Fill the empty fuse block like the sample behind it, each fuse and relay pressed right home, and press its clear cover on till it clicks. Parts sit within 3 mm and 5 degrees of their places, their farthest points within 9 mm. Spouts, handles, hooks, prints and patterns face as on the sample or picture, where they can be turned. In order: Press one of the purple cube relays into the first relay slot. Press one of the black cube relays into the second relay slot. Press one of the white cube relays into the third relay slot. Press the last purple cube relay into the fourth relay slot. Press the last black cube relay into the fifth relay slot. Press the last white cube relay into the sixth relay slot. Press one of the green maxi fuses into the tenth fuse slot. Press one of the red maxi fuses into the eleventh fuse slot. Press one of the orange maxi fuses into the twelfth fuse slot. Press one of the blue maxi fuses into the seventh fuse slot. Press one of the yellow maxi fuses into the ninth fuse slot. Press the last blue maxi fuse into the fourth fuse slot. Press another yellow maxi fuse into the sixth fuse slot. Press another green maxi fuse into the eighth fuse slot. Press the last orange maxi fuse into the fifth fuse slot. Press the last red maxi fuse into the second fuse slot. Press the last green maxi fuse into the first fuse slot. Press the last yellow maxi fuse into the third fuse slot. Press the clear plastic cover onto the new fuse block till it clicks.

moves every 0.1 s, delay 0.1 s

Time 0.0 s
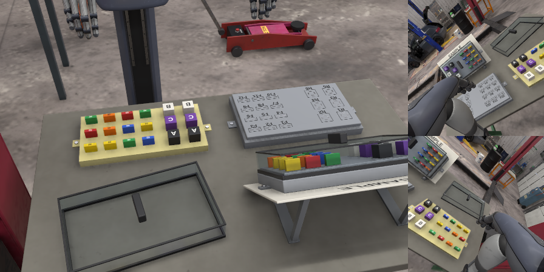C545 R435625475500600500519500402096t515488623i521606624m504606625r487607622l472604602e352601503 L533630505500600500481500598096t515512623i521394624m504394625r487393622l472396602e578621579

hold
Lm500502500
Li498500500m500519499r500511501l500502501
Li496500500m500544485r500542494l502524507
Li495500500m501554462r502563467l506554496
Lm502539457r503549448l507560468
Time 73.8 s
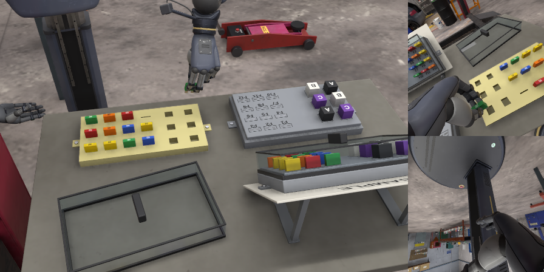C545 R352745529595480523502580561096t515488623i521606624m504606625r487607622l472604602e280658504 L500671472477596512484484597004t515462624i523442625m505443625r490459557l479460552e525630568

L558500511498500497500e504471521
L557500511495500493500r500498499l500499499e500480521
L556500511493500490500e494502520
L556501511492500488500
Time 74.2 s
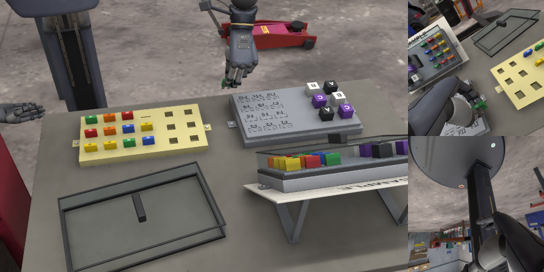C545 R352745529595480523502580561096t515488623i521606624m504606625r487607622l472604602e280658504 L525671477484599506484491598004t515462624i523442625m505443625r490457556l478459551e525623577

L557504512492499487500
L555507511493499488500
L544516509496500493500
L531522506
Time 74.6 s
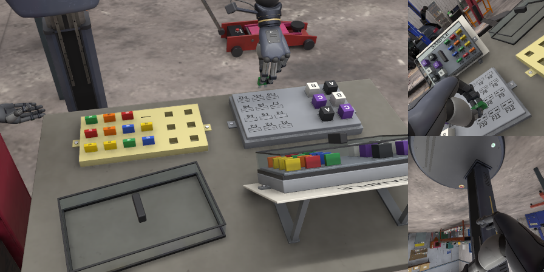C545 R352745529595480523502580560096t515488623i521606624m504606625r487607622l472604602e280658504 L548674481499600496483503598004t515462624i523442625m505443625r490457556l478459551e521632582

L516521502
L505516500
L500509500
hold
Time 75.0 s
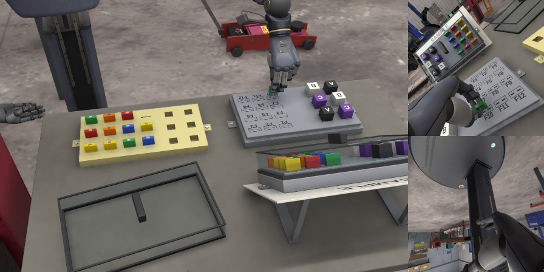C545 R352745529595480523502580561096t515488623i521606624m504606625r487607622l472604602e280658504 L553681482500600496483503598004t515462624i523442625m505443625r490457556l478459551e520634581

hold
L499499500499504501500
L499499501499508503500
L500501501499506502500
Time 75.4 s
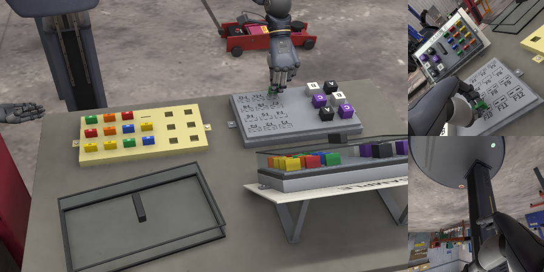C545 R352745529595480523502580561096t515488623i521606624m504606625r487607622l472604602e280658504 L552681482498600496488504599004t515462624i523442625m505443625r490457556l478459551e520634581

L500503500
L500505500
L500506500
L500508500
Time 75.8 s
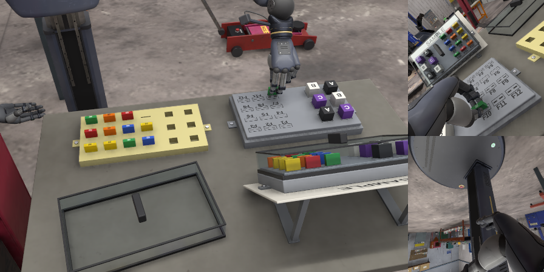C545 R352745529595480523502580561096t515488623i521606624m504606625r487607622l472604602e280658504 L552683482497600495490505599004t515462624i523442625m505443625r490457556l478459551e520635580

L500511500
L500515500
L500518500e499503499
L500516501501500501500
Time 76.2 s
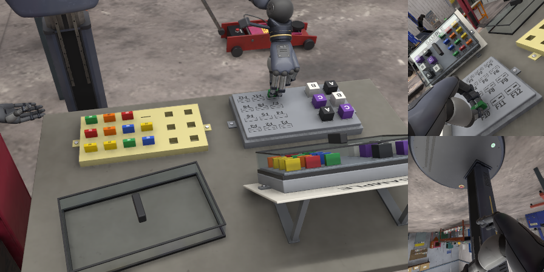C545 R351745530595480523502580560096t515488623i521606624m504606625r487607622l472604602e280658504 L552685482498600494490506599004t515462624i523443625m505444624r490457556l478459551e520636580

Lt503477490m500510496
L501508501
L500501501
L500497501
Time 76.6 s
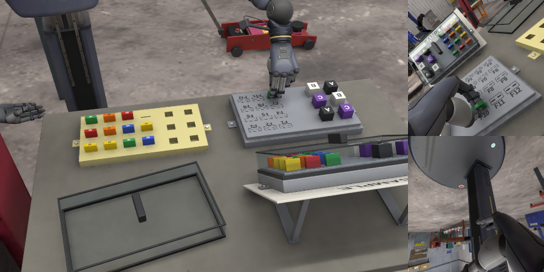C545 R352745529595480523502580561096t515488623i521606624m504606625r487607622l472604602e280658505 L552686482497600495490505599004t515462624i523442625m506443625r490457556l478459551e520635580

hold
hold
hold
L500499500t502483493i499509497m500508496
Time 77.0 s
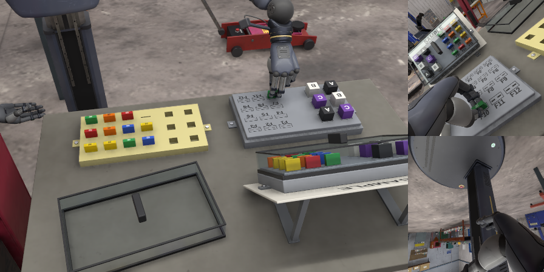C545 R352745529595480523502580561096t515488623i521606624m504606625r487607622l472604602e279658504 L552686482497600495490504599004t515462624i523442625m506443625r490457556l478459551e520635580

L500498500t500494498i500503499m500503499
L499491500t500501500i500499500m500499500
L496482499t500502500i500498500m500498500
L483474497t500503500i499497500m500497500
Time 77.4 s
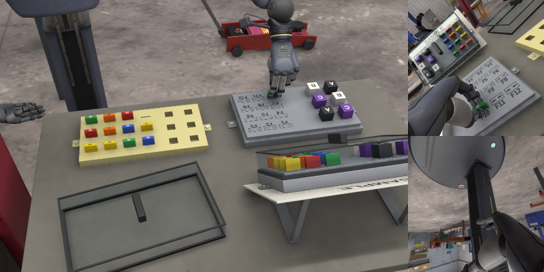C545 R352745529595480523502580561096t515488623i521606624m504606625r487607622l472604602e280658504 L552682482497600495490505599007t515464624i523441625m506442625r490457556l478459551e520634581

L467475496t500504500i500497500m500496500r500501501l500501501
L452483493t500504500r500501502l501502503
L442492490500499500500m500498500r500502506l501502505
L438498489500498500500r500501504
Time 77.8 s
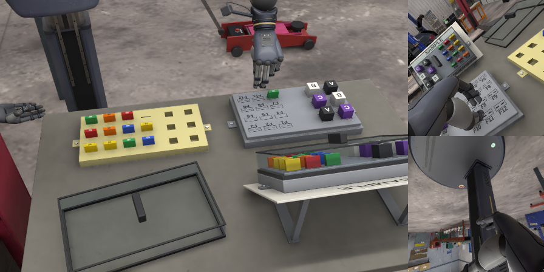C545 R352745529595480523502580561096t515488623i521606624m504606625r487607622l472604602e280658504 L533674479497600495489505599015t515468624i523438625m506438625r490458559l479461554e520633583

L437500489r500503504
L437500489500499500500r500502504l500500502
L437499489500498500500
L437500489501498500500l500500502
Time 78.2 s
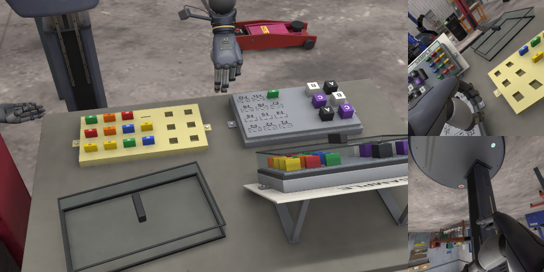C545 R352745529595480523502580561096t515488623i521606624m504606625r487607622l472604602e280658504 L506674474499600495487504599016t515468624i523438625m506438625r490461564l478461557e521633579

L437500489500498500500r500499501
L437500489500498500500r500499501l501500502
L437500489r500499501
L437500489500499500500
